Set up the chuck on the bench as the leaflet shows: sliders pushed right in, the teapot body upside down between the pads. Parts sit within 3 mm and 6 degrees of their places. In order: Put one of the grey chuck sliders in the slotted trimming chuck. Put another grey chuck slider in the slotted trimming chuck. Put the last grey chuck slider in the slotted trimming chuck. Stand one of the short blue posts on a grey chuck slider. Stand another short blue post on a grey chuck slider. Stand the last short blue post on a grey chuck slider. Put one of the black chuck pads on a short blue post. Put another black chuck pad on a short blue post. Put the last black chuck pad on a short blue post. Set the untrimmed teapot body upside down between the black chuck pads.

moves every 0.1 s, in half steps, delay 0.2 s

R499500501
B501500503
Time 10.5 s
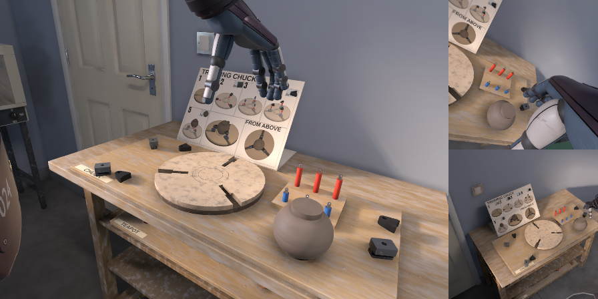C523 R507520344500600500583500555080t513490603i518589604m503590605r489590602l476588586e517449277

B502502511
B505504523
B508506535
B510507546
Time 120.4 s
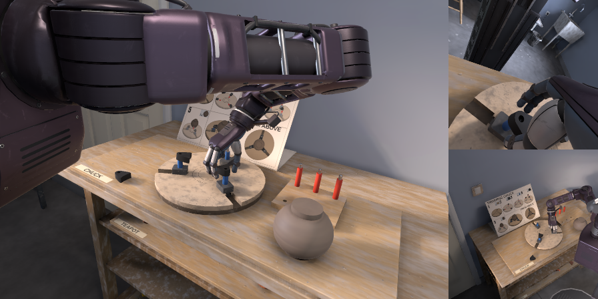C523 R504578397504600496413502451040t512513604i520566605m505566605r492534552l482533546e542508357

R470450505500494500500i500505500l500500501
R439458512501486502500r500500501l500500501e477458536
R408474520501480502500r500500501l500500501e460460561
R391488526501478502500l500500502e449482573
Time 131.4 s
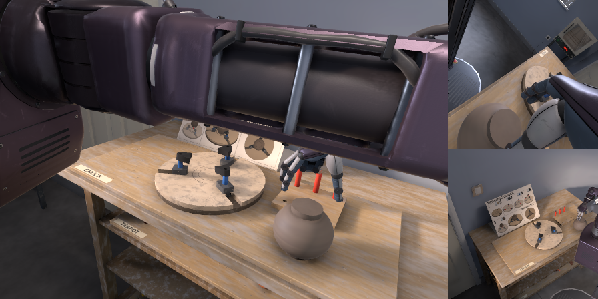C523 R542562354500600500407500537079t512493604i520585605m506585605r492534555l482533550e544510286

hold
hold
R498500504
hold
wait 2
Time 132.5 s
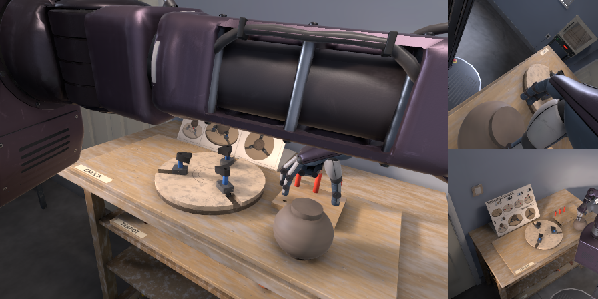C523 R542566354500600500408500538071t512497605i520580606m506582605r492534555l482533550e544509287

Rt500505500i500496500m500495500
Rt500505500i500496500m500495500
Rt500505500i500496500m500495500
Rt500505500i500496500m500495500
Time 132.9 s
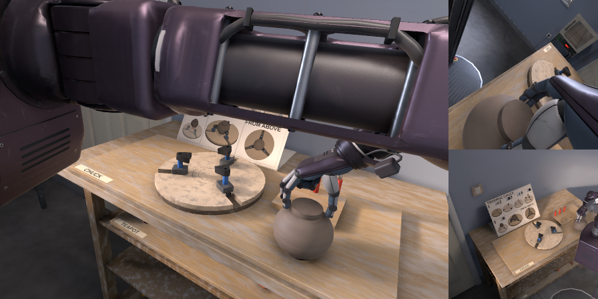C523 R542571354500600500408500538060t513502605i520576606m505576605r492534555l482533550e545508289

Rt500504500i500496500m500495500
Rt500499500i500496500m499500500
Rt500505500i500498500m500497500
Rt501514499i499495500m500493499r500500498l500500498
Rt501523497i499491499m500489498l501500498
Rt501523496i499489499m500488497r500500498
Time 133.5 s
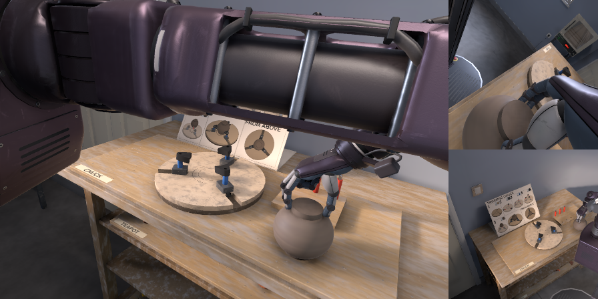C523 R542571354500600500408500538052t512507605i520571606m505572606r492534555l482533550e545508289

Rt501524496i499488499m500486497r500500498l501501498
Rt502524496r500500498
Rr500500498l500500498
Rr500500498l500500498
R497496502
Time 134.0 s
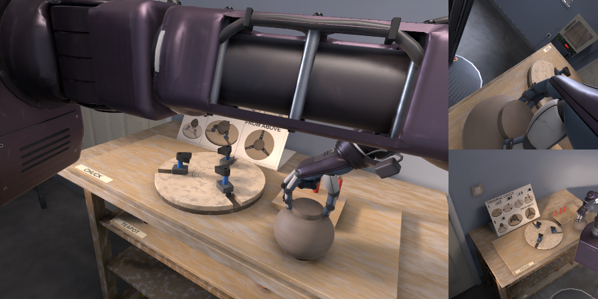C523 R542571354500600500408500538049t512508605i520570605m505571605r492534551l482533546e545508289

R497486502r500500498l500500498
R498474501
R497462499r500500498l500501498e498490494
R496464500
R496478500
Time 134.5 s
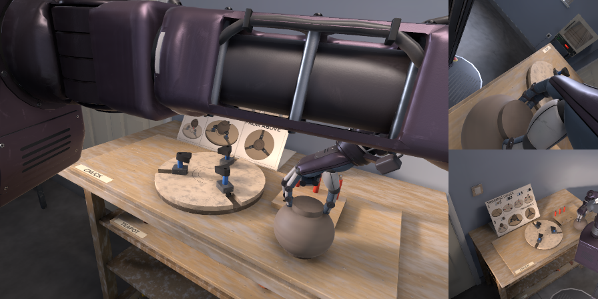C523 R543568354500600500408500538049t512509605i520570605m505571605r492534549l482534544e544508287

Rr500501499l500501499
hold
hold
R482484523500498500500
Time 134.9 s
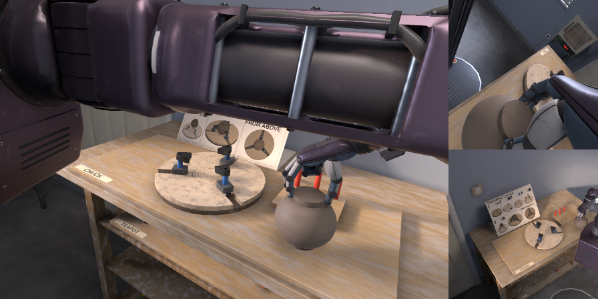C523 R542565354500600500408500538049t512509605i520570605m505571605r492534548l482535543e544507287

R465472546500494500500r499501499
R449462565500490500500
R443458574500488500500
R438454577503486501500
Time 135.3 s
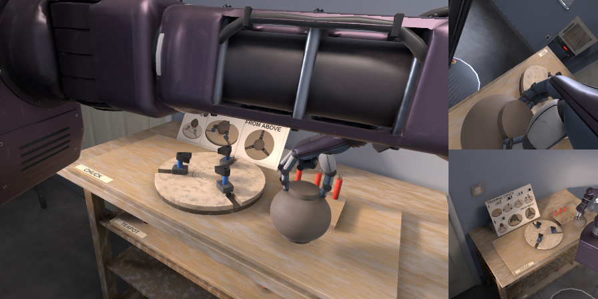C523 R539562358500600500407500536049t513509605i520570605m505571605r492535547l482535543e545507290

R438454577503486501500
R438452577500488500500
R438454577500488500500
R438462577503488501500
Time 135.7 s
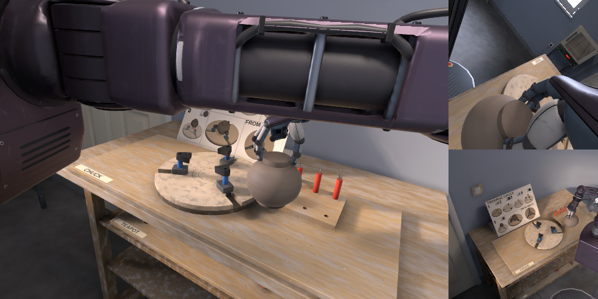C523 R528554373500600501404500528049t513509605i520570605m505571605r491536547l482535542e550506304

R437470580503486501500e503502595
R437482580503486501500
R435492581500486500500
R432496583500488500500
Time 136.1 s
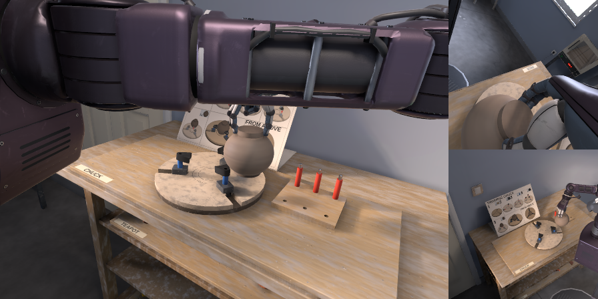C523 R514546392500600501402500517049t513509605i520570605m505571605r491536547l482535542e551506328

R432500583503488501500
R440516573503488501500
R450532560503490501500
R469544536502494499500
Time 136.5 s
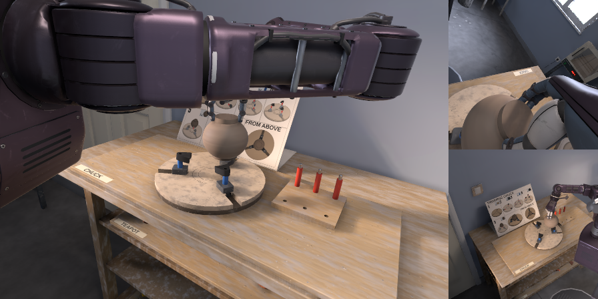C523 R502546407500600501400499510049t513509605i520570605m505571605r491536547l482535542e547507345

R487544513
R497528499
R500510496
hold
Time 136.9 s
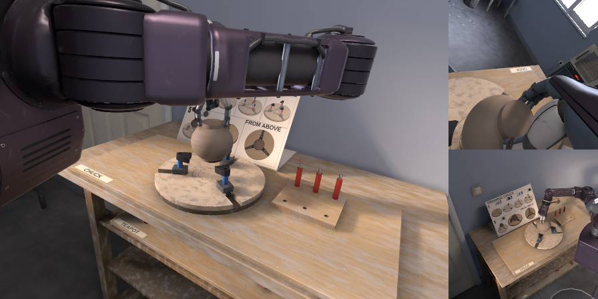C523 R496555416500600502400500505049t513509605i520570605m505571605r491536547l482535542e543511355

hold
R497496499
R496504498
R494518494501498502500
